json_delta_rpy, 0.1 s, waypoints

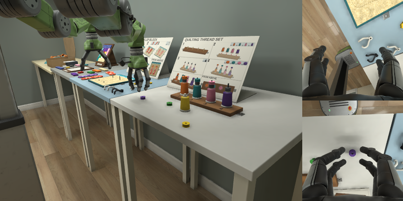R 427 140 62, 0 0 -100, 5 100 0, 35, tips 19 -25 146, 18 26 146, -18 25 147, -18 -26 147. L 361 442 135, 0 0 -100, 86 -52 0, 126, tips 18 74 147, 18 -74 147, -18 -74 147, -18 74 147. Base. Camera -92 -604 297, 59 74 -32, 77 -63 -5

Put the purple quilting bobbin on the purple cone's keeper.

{"right": {"position": {"x": 0.0, "y": 0.0, "z": -25.0}, "rotation": {"roll": 0.3, "pitch": 0.8, "yaw": 0.2}, "thumb": {"thumb_x": 0.0, "thumb_y": -0.1, "thumb_z": 0.0}, "index": {"index_x": 0.0, "index_y": 0.1, "index_z": -0.1}, "middle": {"middle_x": 0.0, "middle_y": -0.8, "middle_z": -0.6}, "ring": {"ring_x": 0.0, "ring_y": 0.6, "ring_z": -0.8}}, "left": {"position": {"x": -0.3, "y": -0.7, "z": 0.8}, "rotation": {"roll": 0.0, "pitch": 0.2, "yaw": -0.3}}, "base": {"forward": 0.7, "left": -0.3, "turn_left": 0.0}}
